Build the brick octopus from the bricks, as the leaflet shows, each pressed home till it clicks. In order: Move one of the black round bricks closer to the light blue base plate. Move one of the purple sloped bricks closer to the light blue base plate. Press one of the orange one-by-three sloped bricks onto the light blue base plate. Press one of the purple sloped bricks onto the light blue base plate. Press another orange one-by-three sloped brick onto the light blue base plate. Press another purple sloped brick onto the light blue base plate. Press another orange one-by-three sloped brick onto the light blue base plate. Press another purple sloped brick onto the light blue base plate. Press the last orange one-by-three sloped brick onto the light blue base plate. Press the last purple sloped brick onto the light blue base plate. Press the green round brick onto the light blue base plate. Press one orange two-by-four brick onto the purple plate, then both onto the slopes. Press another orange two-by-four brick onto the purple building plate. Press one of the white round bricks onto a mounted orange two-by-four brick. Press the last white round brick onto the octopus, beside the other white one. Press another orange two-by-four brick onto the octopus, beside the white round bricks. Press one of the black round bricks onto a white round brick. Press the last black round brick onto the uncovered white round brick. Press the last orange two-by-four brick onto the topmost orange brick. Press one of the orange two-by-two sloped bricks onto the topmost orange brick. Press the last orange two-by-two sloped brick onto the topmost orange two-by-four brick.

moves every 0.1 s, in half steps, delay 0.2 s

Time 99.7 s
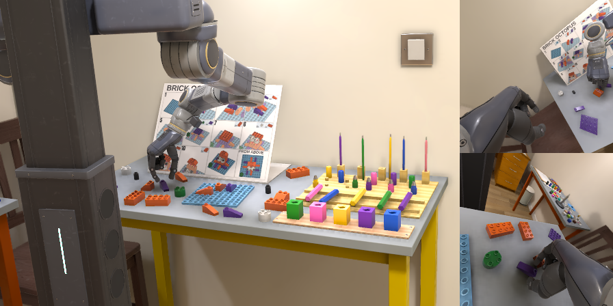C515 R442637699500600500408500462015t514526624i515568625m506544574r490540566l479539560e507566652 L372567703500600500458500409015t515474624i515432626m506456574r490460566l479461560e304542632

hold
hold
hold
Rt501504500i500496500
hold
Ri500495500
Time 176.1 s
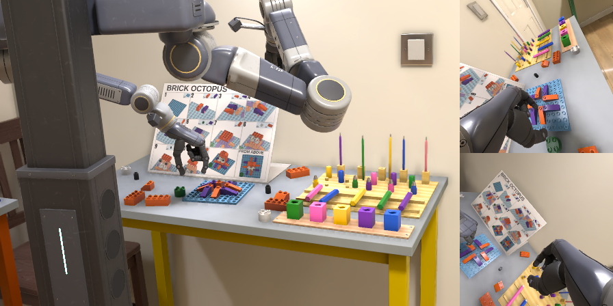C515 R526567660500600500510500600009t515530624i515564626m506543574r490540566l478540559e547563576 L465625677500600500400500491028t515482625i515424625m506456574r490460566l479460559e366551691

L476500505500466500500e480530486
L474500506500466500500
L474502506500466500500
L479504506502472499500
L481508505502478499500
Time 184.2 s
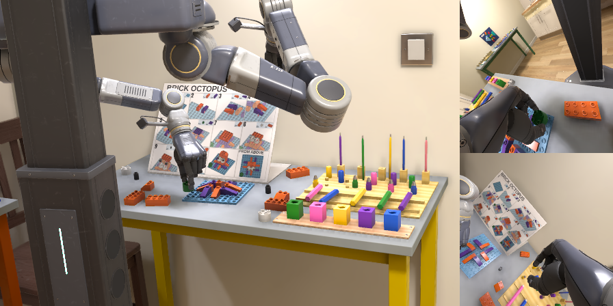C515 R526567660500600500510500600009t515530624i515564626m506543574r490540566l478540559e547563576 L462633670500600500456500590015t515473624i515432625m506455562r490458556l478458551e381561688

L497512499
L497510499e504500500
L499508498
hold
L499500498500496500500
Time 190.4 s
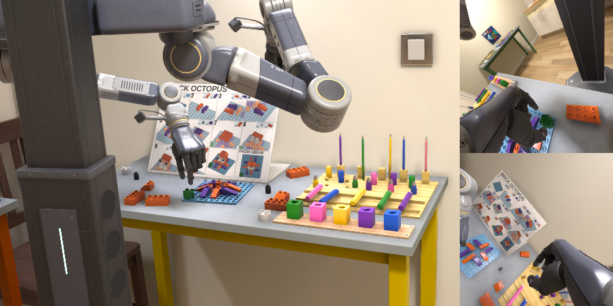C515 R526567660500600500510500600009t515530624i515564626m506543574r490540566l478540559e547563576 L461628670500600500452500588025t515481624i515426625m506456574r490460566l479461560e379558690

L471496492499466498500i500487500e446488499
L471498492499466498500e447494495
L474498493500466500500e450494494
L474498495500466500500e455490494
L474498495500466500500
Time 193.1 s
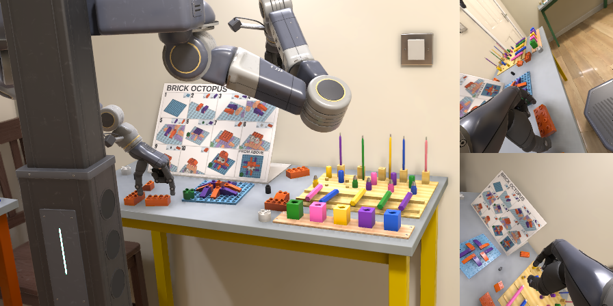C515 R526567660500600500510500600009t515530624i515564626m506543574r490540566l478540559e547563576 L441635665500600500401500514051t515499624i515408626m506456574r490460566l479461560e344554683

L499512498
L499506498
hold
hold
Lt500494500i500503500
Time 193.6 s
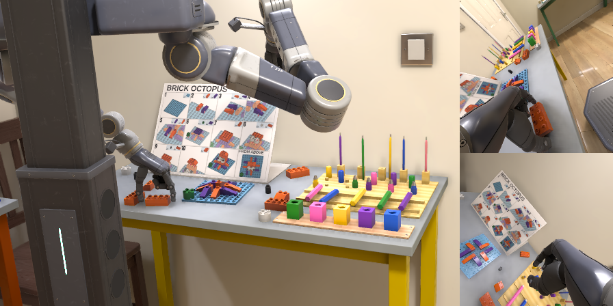C515 R526567660500600500510500600009t515530624i515564626m506543574r490540566l478540559e547563576 L441640665500600500401500514051t515499624i515408626m506456574r490460566l479461560e345557682

L497498499500498500500i500504500
Lt500494500
Lt500495500i500504500
Lt500495500i500504500
L499500498t500495500i500504500
Lt500499500i500501500
Lt500493500i500507500m500500499r500499499l500500499
Lt501486499i501514499m500500497r500500497l500500497
Lt501482499i502517499
Lt501483498m500500497r500500497l501500497
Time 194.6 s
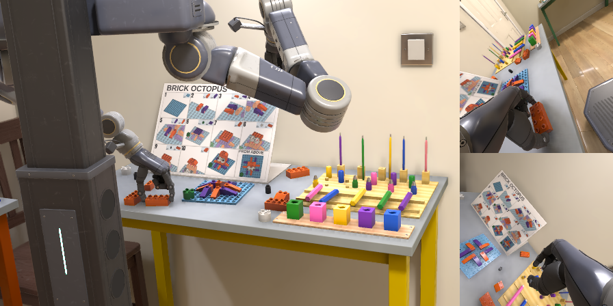C515 R526567660500600500510500600009t515530624i515564626m506543574r490540566l478540559e547563576 L441640665500600500401500514040t515490624i515414626m506456574r490460566l479461559e345558682

Lt501481498i501518499m500500497r500500497l501499498
Lt501482498m500500497r500500497l501499498
Li501519498m500500497r500500497l500500498
hold
Lm500500497r500500497l500500498
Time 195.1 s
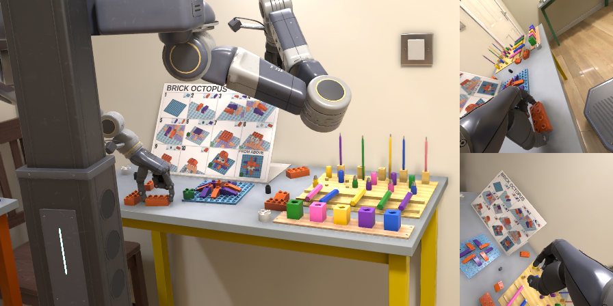C515 R526567660500600500510500600009t515530624i515564626m506543574r490540566l478540559e547563576 L441640665500600500401500514038t515488624i515415626m506456569r491460561l479460555e345558682

hold
L497496499m500500497r499499498l500499498
L497490499
L499480498
L499474498m500499499r500498499l500499499
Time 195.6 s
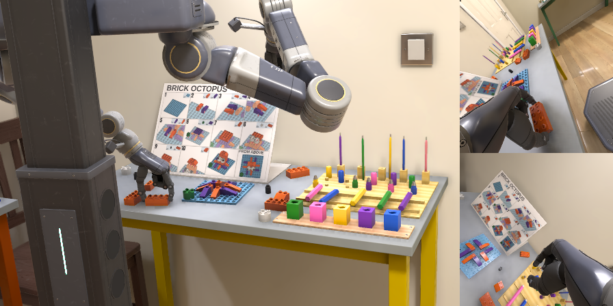C515 R526567660500600500510500600009t515530624i515564626m506543574r490540566l478540559e547563576 L441640665500600500401500514038t515489624i515416626m506456564r490460558l479460552e345558682

L499470498
L499466498
L494462500e493470505
L483458507500498500500e486460501
L467460519500492500500e469458491
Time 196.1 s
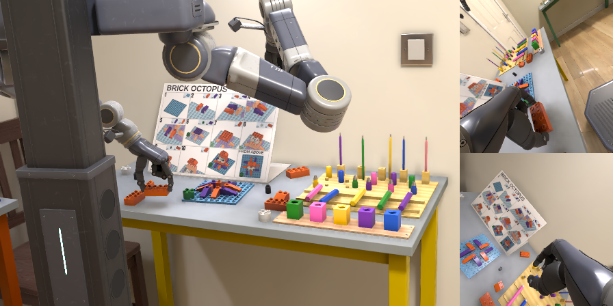C515 R526567660500600500510500600009t515530624i515564626m506543574r490540566l478540559e547563576 L441632665500600500401500514038t515489624i515416626m506455563r490458556l478458551e344554683

L444468532500486500500e443454475
L429478543500482500500e430452463
L419490546500480500500e433462453
L418494549500480500500e435466448
L418496549500478500500e442476443
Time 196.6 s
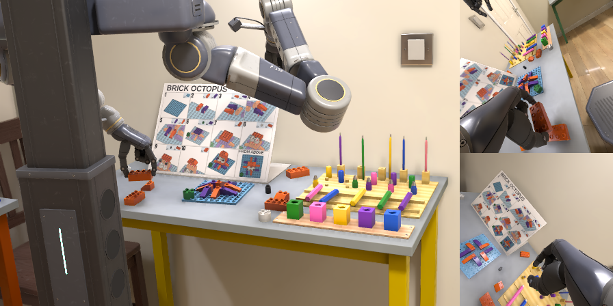C515 R526567660500600500510500600009t515530624i515564626m506543574r490540566l478540559e546563576 L427623674500600500400500502038t515489624i515416626m506455563r490458556l478458551e332542678

L420496548500478500500e445484440
L420496548500478500500e451490440
L419498551500478500500
L419500551501478502500
L427508543501482502500
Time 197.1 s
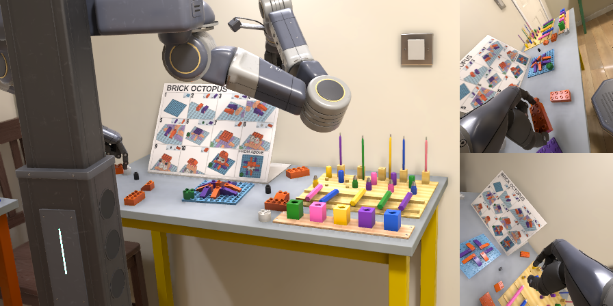C515 R526567660500600500510500600009t515530624i515564626m506543574r490540566l478540559e547563576 L405622687500600500402500481038t515489624i515416626m506455563r490458556l478458551e315536661

L442518533500486500500e484522465
L462524523500490500500e493518483
L481528512
L493522503t502481498r500499499
hold
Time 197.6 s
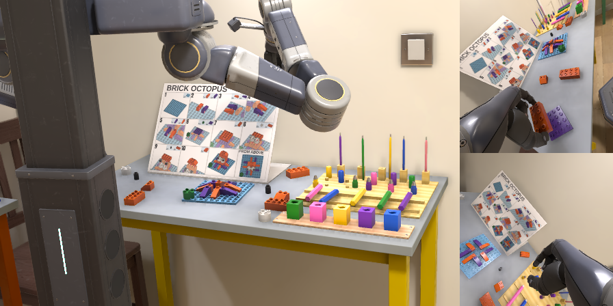C515 R526567660500600500510500600009t515530624i515564626m506543574r490540566l478540559e546563576 L389626697500600500405500467038t515489624i515416626m506455563r490458556l478458551e309540649

hold
L499498498
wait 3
L502500499
hold
hold
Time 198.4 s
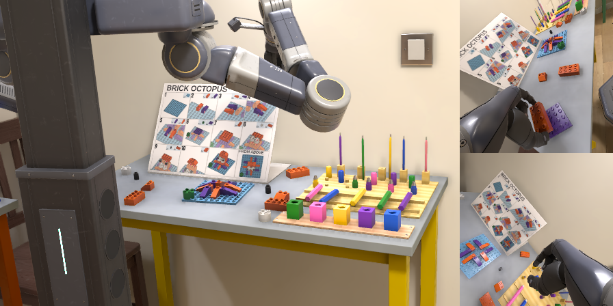C515 R526567660500600500510500600009t515530624i515564626m506543574r490540566l478540559e546563576 L388629697500600500405500468038t516489625i515416625m506455563r490457556l478458551e309543648

L499498498
hold
L499500498
L497508499
L497518499
L497520499500502500500
L499520498
L499520498
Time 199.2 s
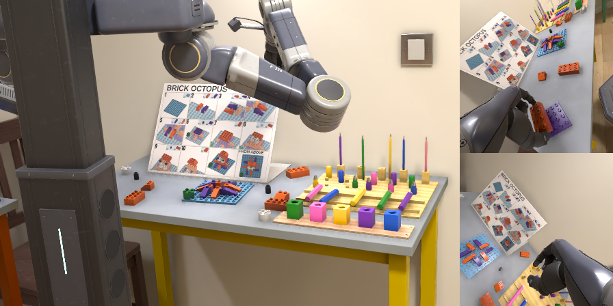C515 R526567660500600500510500600009t515530624i515564626m506543574r490540566l478540559e546563576 L388631698500600500405500468038t516489625i515416625m506455563r490457556l478458551e309544648

L501522497
L499518498
L499512498e502502506
L499506498
L499502498
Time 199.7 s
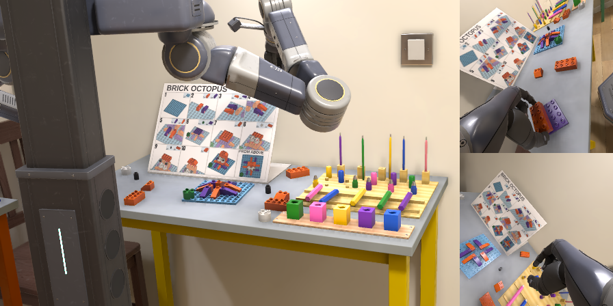C515 R526567660500600500510500600009t515530624i515564626m506543574r490540566l478540559e546563576 L388636698500600500405500468038t516489625i515416625m506455563r490457556l478458551e310549649

L500500500500498500500
L502500499500496500500
L501500497500500500500
L500500496500504500500
L498500494500504500500
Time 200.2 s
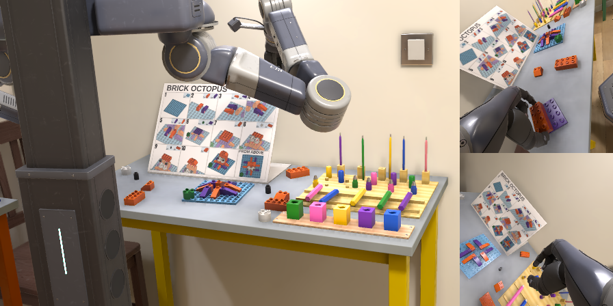C515 R526567660500600500510500600009t515530624i515564626m506543574r490540566l478540559e547563576 L388637698500600500406500467038t516489625i515416625m506455563r490457556l478458551e310548650

L496500495
L496500500500498500500
L496500501500496500500
L499502503
L501502502
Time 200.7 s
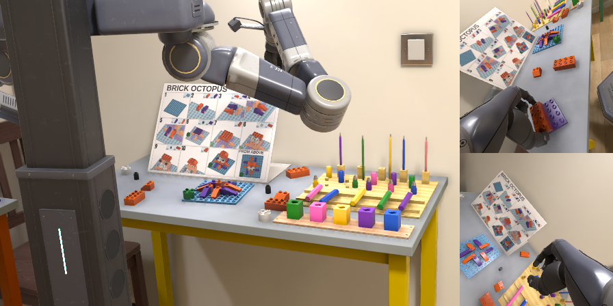C515 R526567660500600500510500600009t515530624i515564626m506543574r490540566l478540559e547563576 L388638697500600500405500469038t516489625i515416625m506455563r490457556l478458551e310549649

L503500501502502499500
L504500500502504499500
L503502497
L502502493500500500500
L497502493500496500500
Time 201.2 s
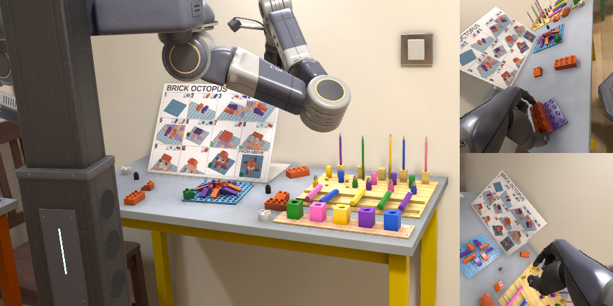C515 R526567660500600500510500600009t515530624i515564626m506543574r490540566l478540559e547563576 L388638698500600500405500469038t516489625i515416625m506455563r490457556l478458551e310549649

hold
L497502497
L498502501
L498502501500502500500
hold
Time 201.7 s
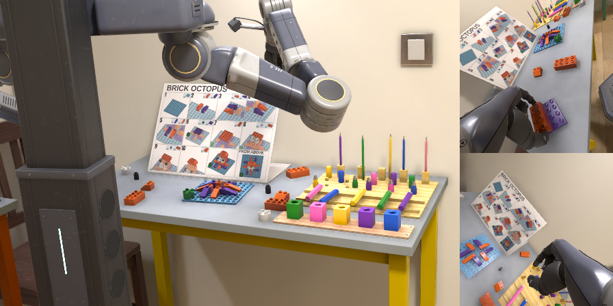C515 R526567660500600500510500600009t515530624i515564626m506543574r490540566l478540559e547563576 L388638697500600500405500468038t515488625i515415625m506455563r490457556l478458551e310549649

hold
Lt500477496i501522497
L497504499t502465491i503535493m500500501r500500501l500500501
L497508499t502460488i504540490
L497514499t503459488i505541489
L497520499m500500499r499500499
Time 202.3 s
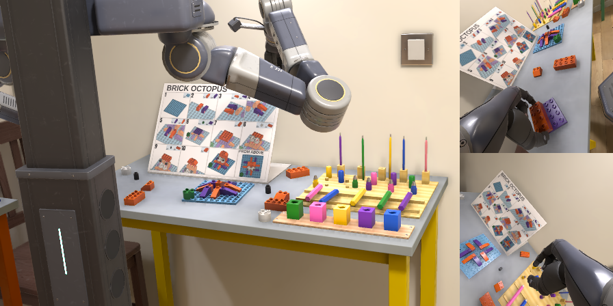C515 R526567660500600500510500600009t515530624i515564626m506543574r490540566l478540559e547563576 L388638698500600500405500468037t516488624i515416625m506455563r490457556l478458551e310549649

L497524499l500500499
L499526498
L499528496
L498528494498502501500
hold
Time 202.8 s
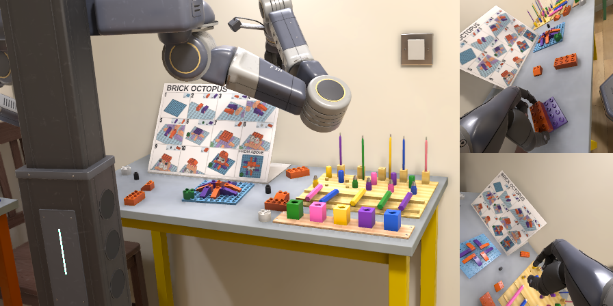C515 R526567659500600500509500600009t515530624i515564626m506543574r490540566l478540559e547563576 L388639698500600501405501467037t517488624i518417625m506455563r489457556l478458551e311551649

hold
L496514495
L496504495e501496502
L499498496e499492503
L499490496e498490501
L499478496e498486501
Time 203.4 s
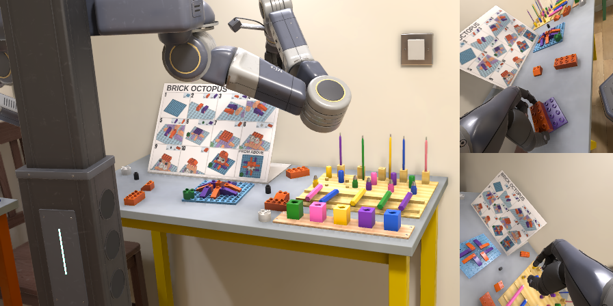C515 R526567660500600500510500600009t515530624i515564626m506543574r490540566l478540559e547563576 L388639698500600500405500468037t517488624i519417625m506455563r489457556l478458551e311550649

L499468496e495478498
L501462497t506457488e495478498
L500462500e496474500
L499476498
hold
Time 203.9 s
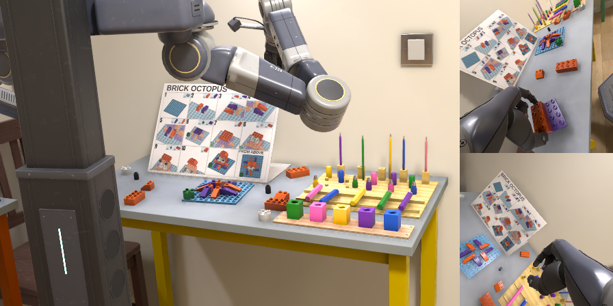C515 R526567660500600500510500600009t515530624i515564626m506543574r490540566l478540559e547563576 L388632698500600500405500468037t514488624i520417625m506455563r489457556l478458551e309546649

Lt507457488
hold
L502498499t507461490i499537491
L509482501t506466493i498532494
L520466503500498500500t505469494i499528495
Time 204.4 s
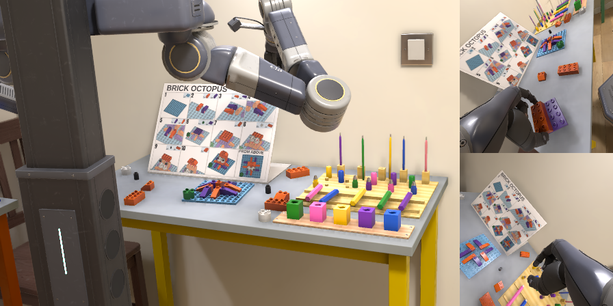C515 R526567660500600500510500600009t515530624i515564626m506543574r490540566l478540559e547563576 L388630698500600500405500468037t515489624i520417625m506455562r489457556l478458551e309543648

L545466511t502473495i501525496
L570472516500496500500t500475496i502524497e538464571
L588482522500494500500t499477496i502522497e555462588
L597494523500492500500t498478497e570470591
L600502521502490499500i502521498e583482588
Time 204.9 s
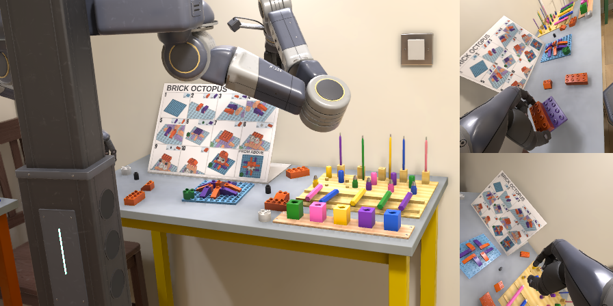C515 R525567660500600500510500600009t515530624i515564626m506543574r490540566l478540559e547563576 L398623700500600500406500467038t520488624i515416625m506455562r489457556l478458551e313537658

L600506519502488499500t499479497i502520498e585500576
Re498500501 L598510520499484498500t499479497e579526560
L596514516499480498500i502519498
L591516508500474500500
L585516499502468499500t500480498
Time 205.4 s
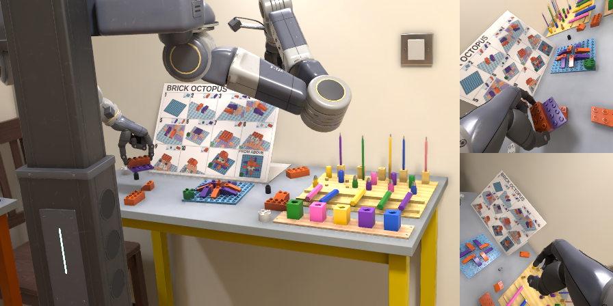C515 R526567660500600500510500600009t515530624i515564626m506543574r490540566l478540559e547563576 L423623706499600500409499459038t517489624i515416625m506455562r489457556l478458551e335535680

L576510486502466499500
L569504473502464499500e561566508
L564498460502464499500e569554507
L565494451500464500500e578546506
L565490447500466500500e588536507
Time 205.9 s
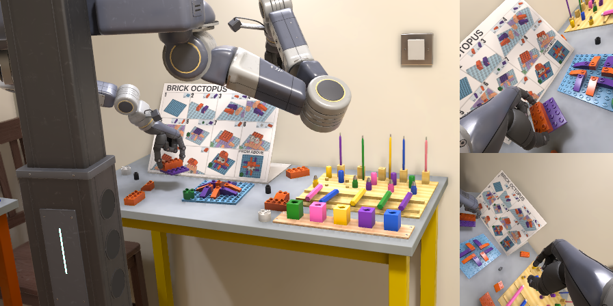C515 R526567660500600500510500600009t515530624i515564626m506543574r490540566l478540559e546563576 L447627706499600500423499436038t516489624i516416625m506455562r489457556l478458551e353555686

L566488442500468500500e597530501
L566490438500468500500e605526494
L563496437502468499500e609520488
L556506444502474499500e594518483
L543514456500480500500t499480497e573518478
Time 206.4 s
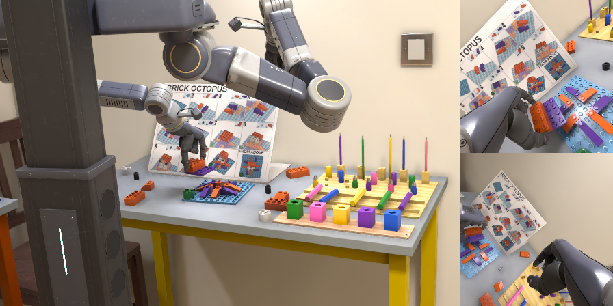C515 R526567660500600500510500600009t515530624i515564626m506543574r490540566l478540559e546563576 L468625691500600500450499413038t516489624i516416625m506455562r489457556l478458551e378565687

L526520473500488500500e547514482
L510522487500494500500
L502514495
L499504496
hold
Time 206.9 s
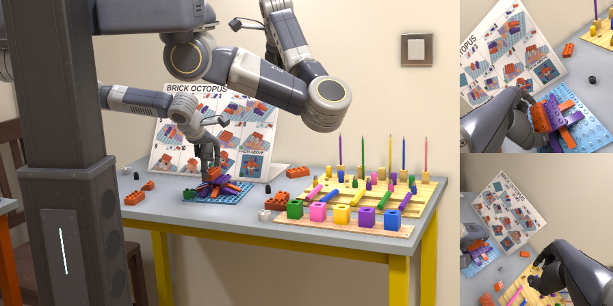C515 R526567660500600500510500600009t515530624i515564626m506543574r490540566l478540559e547563576 L478629681499600500466500406038t514489624i516416625m506455562r489457556l478458551e395569683

L497498499
hold
hold
Lt502480497
hold
L497498499
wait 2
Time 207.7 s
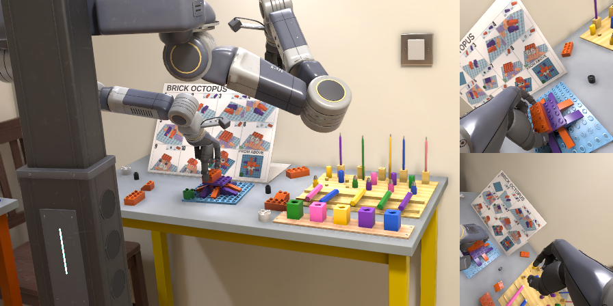C515 R526567660500600500510500600009t515530624i515564626m506543574r490540566l478540559e547563576 L479630681500600500466500406038t514489624i516416625m506455562r489457556l478458551e395569682

L499498498500498500500
L501500497502496499500
L501504497
L499506498500498500500
L497506499
L497504499
hold
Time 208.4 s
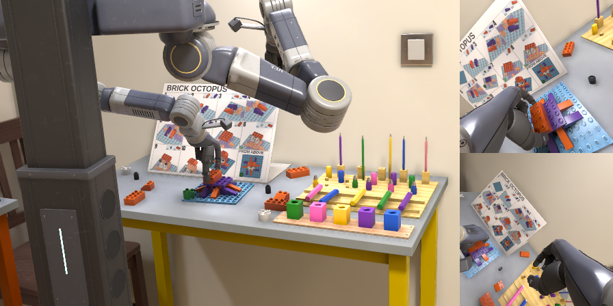C515 R526567660500600500510500600009t515530624i515564626m506543574r490540566l478540559e547563576 L479630681500600500468500405038t514489624i516416625m506455562r489457556l478458551e397570682

L498500501499498498500
L500500500499500498500
L499500498500502500500
L499500496500504500500
hold
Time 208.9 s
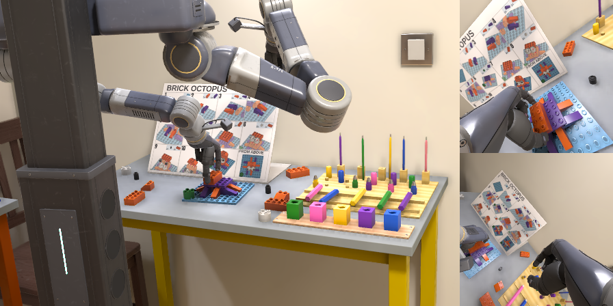C515 R526567660500600500510500600009t515530624i515564626m506543574r490540566l478540559e547563576 L479631681500600500468500405038t514489624i516416625m506455562r489457556l478458551e396570681

L494500496500498500500
L492500497500496500500
L496500500
L497500503
L497500503500502500500
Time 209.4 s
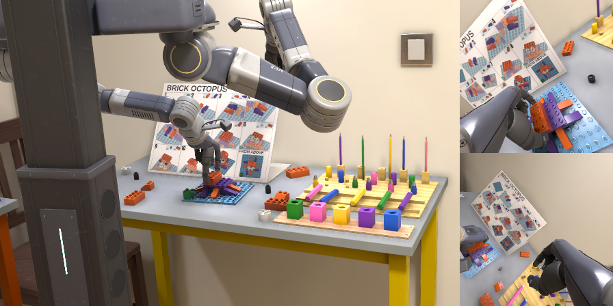C515 R526567660500600500510500600009t515530624i515564626m506543574r490540566l478540559e547563576 L479631680500600500468500405038t514488624i516416625m506455562r489457556l478458551e396571681

L501500504500504500500
L502500499
L503500497500500500500
L502500493500496500500
L497500493500494500500
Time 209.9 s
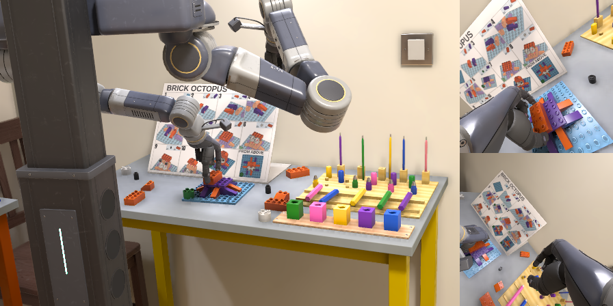C515 R526567660500600500510500600009t515530624i515564626m506543574r490540566l478540559e547563576 L479631681500600500467500406038t514489624i515416625m506455562r489457556l478458551e396570682

L495502498500498500500
L494502500500502500500
hold
L496502501500502500500
hold
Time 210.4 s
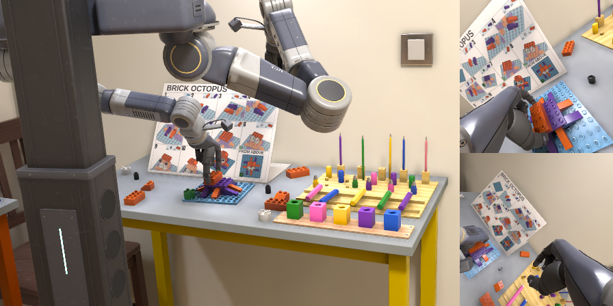C515 R526567660500600500510500600009t515530624i515564626m506543574r490540566l478540559e547563576 L479631680500600500468500405038t514488624i516416625m506455562r489457556l478458551e396571681

hold
Lt502470494i502529495m500500501r500500501l501500501
Lt504459489i504540490
L497508499t504458488i504541489
L497514499
L497518499m500500499r500500499l500500499e502500499
L496522501
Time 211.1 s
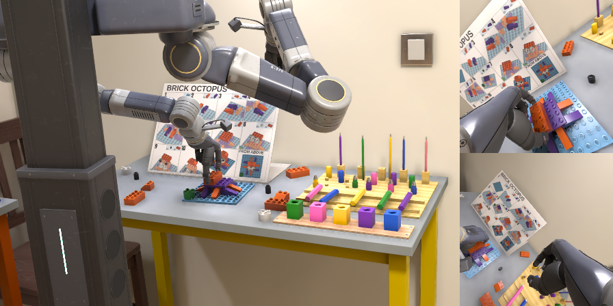C515 R526567660500600500510500600009t515530624i515564626m506543574r490540566l478540559e547563576 L479631680500600500468500405037t515488624i516416625m506455563r490457556l478458551e396571681

L498524501
L496528500
L496528500
hold
hold
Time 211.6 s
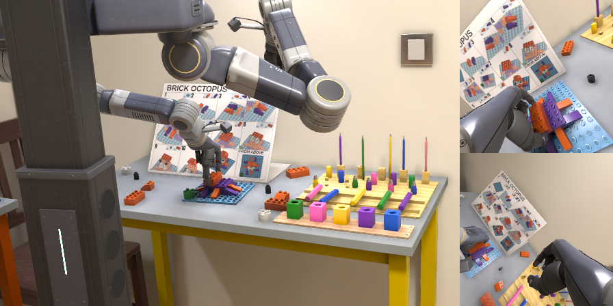C515 R526567659500600500510500600009t515530624i515564626m506543574r490540566l478540559e546563576 L479633680501600501467501405037t514488624i515417625m506455562r490457556l478458551e396571681

L496514500
L496504500t503467493i503531494
L496504500t501489499i501511499
Lt500501500i500499500
Lt500502500i500498500
